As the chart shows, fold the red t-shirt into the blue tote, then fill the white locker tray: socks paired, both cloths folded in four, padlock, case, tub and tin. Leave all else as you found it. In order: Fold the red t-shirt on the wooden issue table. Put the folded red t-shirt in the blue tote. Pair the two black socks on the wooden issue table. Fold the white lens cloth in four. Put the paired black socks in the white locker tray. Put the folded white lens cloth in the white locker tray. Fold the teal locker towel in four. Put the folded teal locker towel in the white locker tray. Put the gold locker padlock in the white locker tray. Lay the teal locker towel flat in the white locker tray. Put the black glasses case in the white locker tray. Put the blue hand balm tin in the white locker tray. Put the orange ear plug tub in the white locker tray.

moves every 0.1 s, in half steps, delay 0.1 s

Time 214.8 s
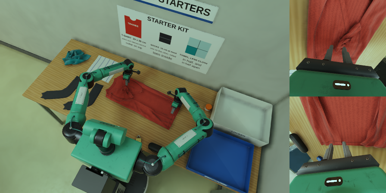C561 R572855404485593466550537578031e601769341 L473852474492597478470477407031e404778431

R484462501520512490500e512464479 L505462494519472498500
R485464500518510489504e508466482 L504464491519472498500
R484466497516510490500 L504470491516472499500
R480472495512512492500 L504474491512470499500
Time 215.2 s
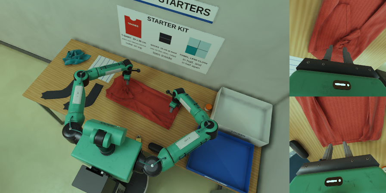C561 R569847405492598480559521578035e604762335 L474845473497600491489491401034e397772431

R478476494509514495500 L505478489507468499500
R477484493506514496500 L504486486504466500503
R475486493504514497500 L504490486502466501500e504490502
R476486491504514497500 L504488486502466501500
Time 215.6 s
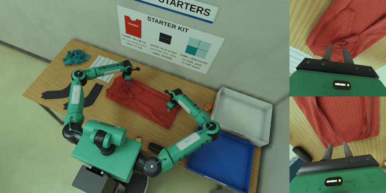C561 R564843404494599487567514573035e605758332 L475841471499600496513496401037e393770431

R474486490504514497500 L505488485502466501500
R474486490504516497503 L503488484500466500500
R473486492504516497500 L504488486500468500500
R475486493504514497500 L504488486502466501500
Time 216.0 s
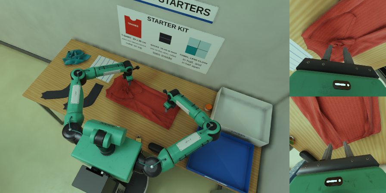C561 R559841402495599490575510565038e605756332 L476839468499600496537497407037e393768431

R476486491504514497500 L505490485502466501500
R476486491504514497500 L505488485502466501500
R474486490505514498500 L502488486500466500500
R473486492505514498500 L504488486501466498503e502490501
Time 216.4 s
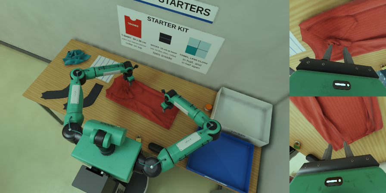C561 R554838401496600493581507558038e605754332 L478837466499600498559498419037e392767431

R474486490504514497500 L504490486502466501500
R476486491504514497500 L504488486502468501500
R476490489504514497500 L503492484502468501500
R476486491504516497500 L504486486503466499500
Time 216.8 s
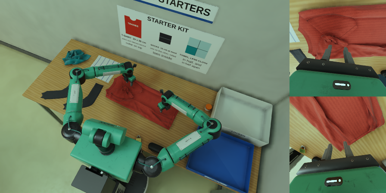C561 R549836399498600497587503549038e605751333 L479835463500600498576499436040e392765431

R476486491504514497500 L504488486502466501500
R477486492504514497500 L502490486500468500500
R481488493503510499500 L503492488500474500500
R485492495503508499500 L502492492500482500500
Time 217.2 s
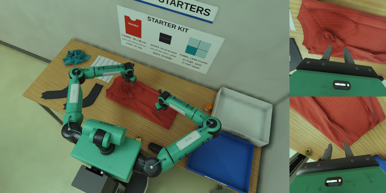C561 R545833398500600499592500540038e604749334 L480833460500600499590500456040e392764431

hold
L500498496500498500500
L499498497
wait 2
B502501493
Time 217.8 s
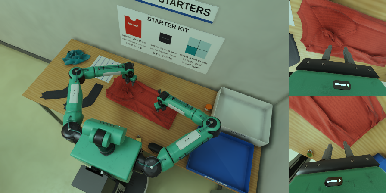C561 R543833398500600500593500538038e603748334 L480833460500600500592500461040e392764431

B505502480
B508503464
B511503451
B514504440
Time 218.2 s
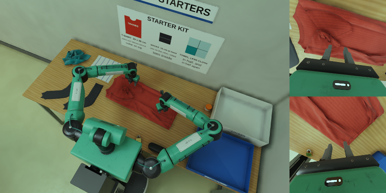C561 R548833395501600500594499533038e605748328 L488833460500600500590500456040e399764436

B516505432
B517505426
B517505423
B517505424
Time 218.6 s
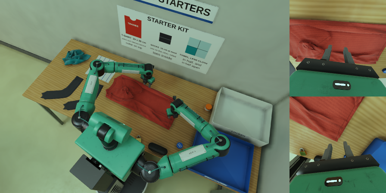C561 R568833381500600500599500514038e610748305 L521833457500600499580500440040e429764450

B516505429
B515504436
B512504446
B510503458
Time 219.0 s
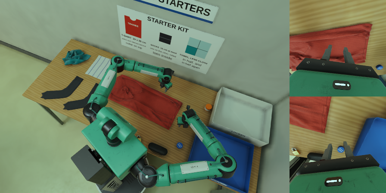C561 R585833363500600500600500493038e611748279 L555833447500600500566500424040e463764459

B506502472
B503501487
hold
hold
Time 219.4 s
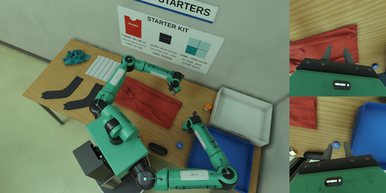C561 R591833354500600500599500485038e609748268 L569833440499600500558500419040e478764460

hold
hold
hold
hold
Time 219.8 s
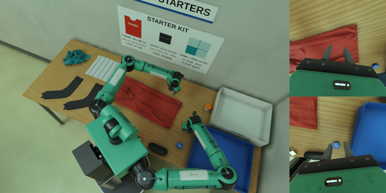C561 R591833354500600500599500485038e609748269 L568833440500600500559500419040e478764460

hold
hold
R498508499e500512504 L498508499e505512498
R498524499e500528504 L498524499e505528498
R498540499e501544503 L498540499e505544498
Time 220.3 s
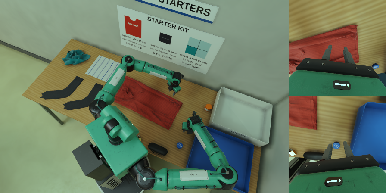C561 R591834354500600500599500485038e609749269 L568834440500600500559500419040e478764460

R498546499e501548503 L498546499e505550498
R498544499e501548503 L498544499e505548498
R498534499e501542503 L498534499e504542497
R498518499e499526502 L498518499e504526497
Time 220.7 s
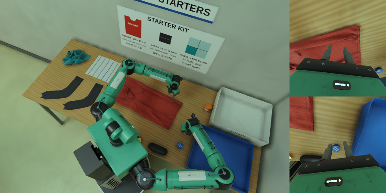C561 R591844354500600500599500485038e609758269 L568844440500600500559500419040e478774460

hold
hold
hold
hold
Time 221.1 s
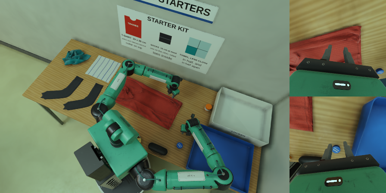C561 R591845354500600500599500485038e609761269 L568845440500600500559500419040e478776460

R487504509500504500503 L508502493500494500500
R474508523500510500500 L519508487500488500500
R454514542500516500500 L536514479500480500500
R441518556499520502500 L547518475500472500503
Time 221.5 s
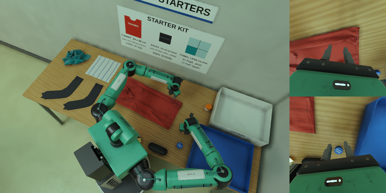C561 R587847358501600500598499480041e609761272 L571846439500600500563500423040e480777459

R433522564499524502500e492510593 L554522470500468500500
R433522564502524501500e486506593 L555522468501468498500
R431522563502524501503 L553520467501468498500
R435520560502524501500 L549520470500468500500
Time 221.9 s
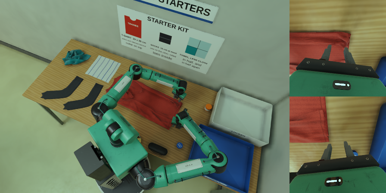C561 R574852371500600500593500464042e608762289 L583851432500600500579500439043e491780453

R449514549500518500500 L540514477500476500500
R463512531500512500500 L527510484503484499500
R480504515 L513504491503492499500
R491500505502502501500
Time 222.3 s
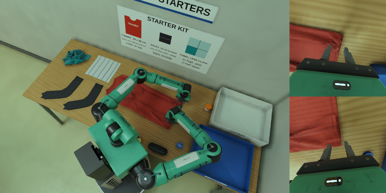C561 R565855380500600500588499453044e604765304 L590854428500600500588500452043e499783447

hold
R501498498
hold
hold
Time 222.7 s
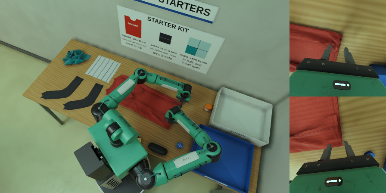C561 R565855381500600500588500453044e604766304 L591855428500600500588500452043e500783446

R499498497
R500498496 L500498500
hold
L499498497
hold
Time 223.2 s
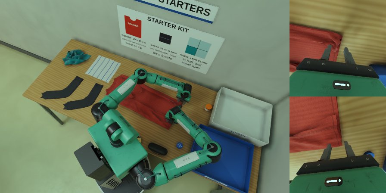C561 R565855380500600500588500453044e604766304 L591855428500600500588500452043e500783446

hold
R501510498 L500510500
R503524499 L501522503
R505542498e500524509 L501540503e511520490
